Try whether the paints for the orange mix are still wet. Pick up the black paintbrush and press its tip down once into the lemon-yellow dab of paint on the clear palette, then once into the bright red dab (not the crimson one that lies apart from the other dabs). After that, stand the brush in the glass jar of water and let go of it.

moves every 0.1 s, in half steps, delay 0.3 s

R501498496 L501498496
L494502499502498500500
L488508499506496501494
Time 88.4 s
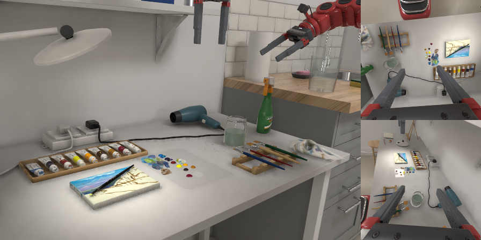C515 R575513524420556478465487593080e650485495 L522503473500600500424500435080e527441425

R499496498 L473522502510490500500e481534487
Re499496504 L455538506518484500493e473562475
Re500496502 L436556509525476500500e464578462
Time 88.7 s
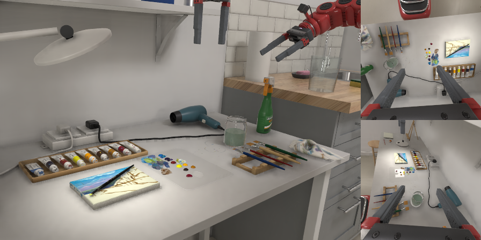C515 R575513524420556478465487593080e650485495 L522503473500600500424500435080e527441425

L421570512533470500494
L419568513533470500500
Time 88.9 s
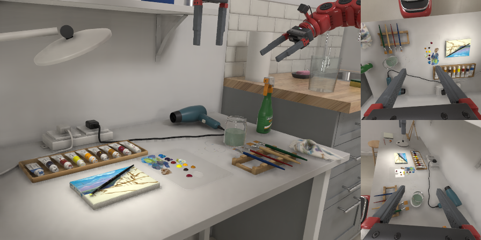C515 R575513524420556478465487593080e650485495 L520504474500600502425501434074e527442424

Re500498502 L427560513531474501500e476580455
L436550511528476503500e492594473
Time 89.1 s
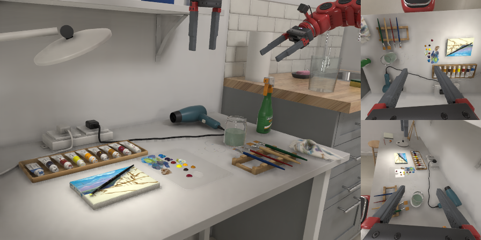C515 R575513524420556478465487593080e650485495 L516508475499600507428505430067e524448421

L442548509524478502496e507604487
L437558505522472501500e514606493
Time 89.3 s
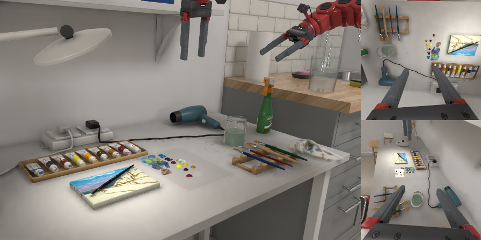C515 R575512524420556478465487593080e650485495 L510514476499599515435511425061e521454417

R501498496 L430564501520464503500e516598500
L429572495514458503500e522592512
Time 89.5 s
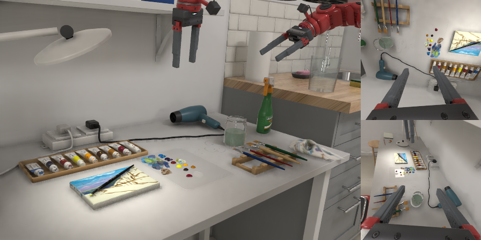C515 R575512524420556478465487593080e650485495 L504518477497597522439516422061e520460415

L433570490507452504497e525584525
L438572485501450502500e518572527
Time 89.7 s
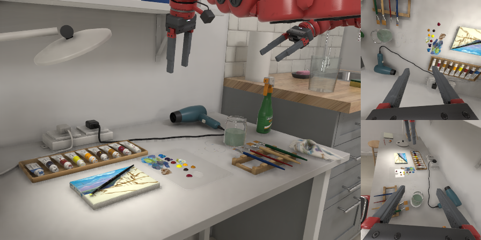C515 R575512524420556478465487593080e650485495 L500522478495596528444521420057e521468414

L438568483497448503500
L441568481495448503500
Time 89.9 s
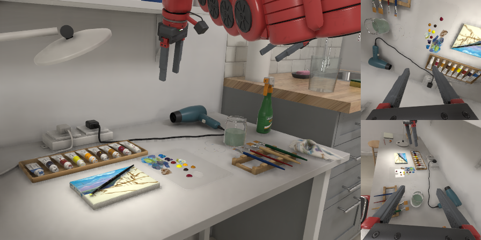C515 R575512524420556478465487593080e650485495 L494527478492594532453524415057e522476414

L441566481493448504497
L443564482493448504500
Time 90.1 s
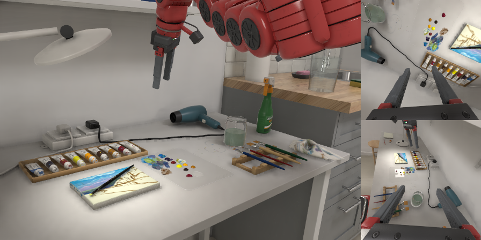C515 R575512524420556478465487593080e650485495 L489533477487594531465525410054e524482416

L445562482495448503500
L445560480495446503500
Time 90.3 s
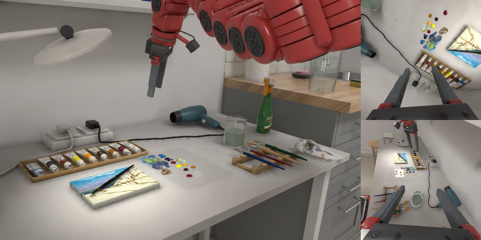C515 R575512524420556478465487593080e650485495 L484539476483595528477524406054e524485417

L448560475495446503496
L458562463493448502500
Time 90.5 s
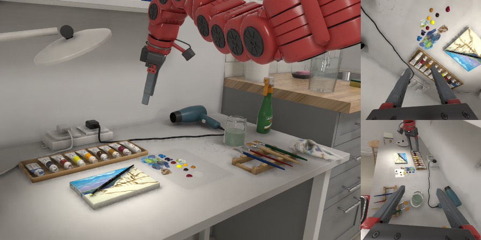C515 R575512524420556478465487593080e650485495 L480545475479595523491521403051e523488419

L466558453494448501497
L478556439494448501500
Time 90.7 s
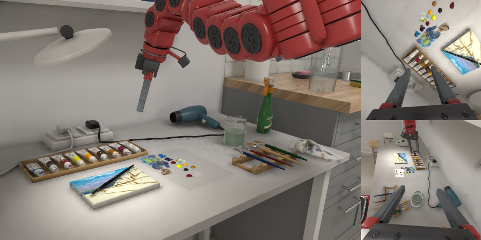C515 R575512524420556478465487593080e650485495 L475549474476595518504520402051e521489420

L487556427494448501497
L497556421492448500500
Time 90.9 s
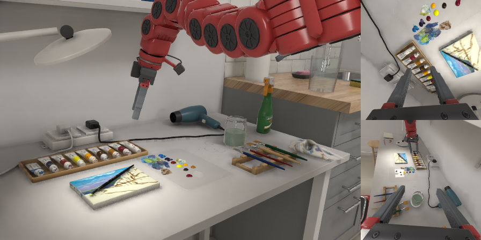C515 R575512524420556478465487593080e650485495 L472555471473596512518517403047e519491422

L498558415490448500497
L500554416490448500500
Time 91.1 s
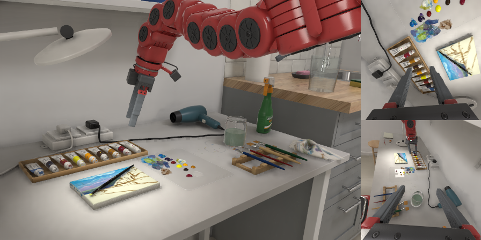C515 R575512524420556478465487593080e650485495 L469559467472596507531516406044e519493422

L500554414490448500500
L503552420490452500500
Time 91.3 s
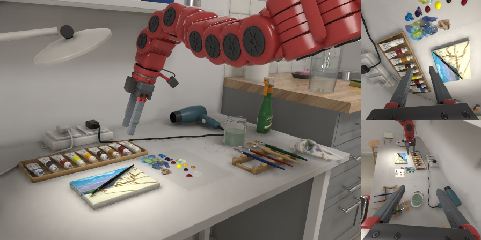C515 R575512524420556478465487593080e650485495 L469564461472596501544514411041e520498422

L503546427492458500497
L501534445494468501500
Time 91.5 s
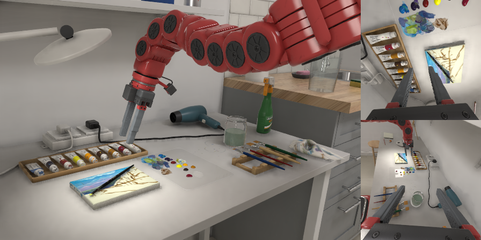C515 R575512524420556478465487593080e650485495 L469569455472596495556512418038e521501421

L502524459496478499500
L500512475496486499500
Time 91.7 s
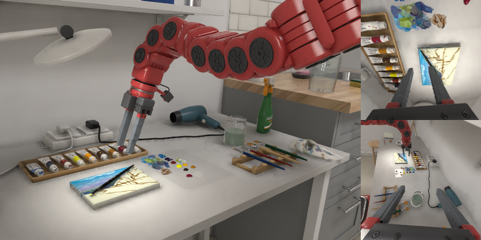C515 R575512524420556478465487593080e650485495 L469573448474596488567509426038e521504420

hold
hold
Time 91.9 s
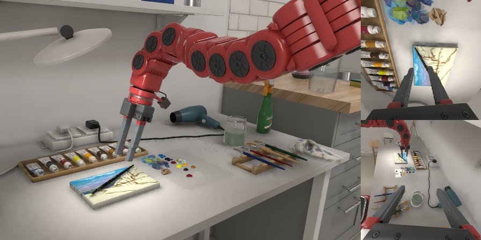C515 R575512524420556478465487593080e650485495 L469576444475596484574508433035e521507419

hold
hold
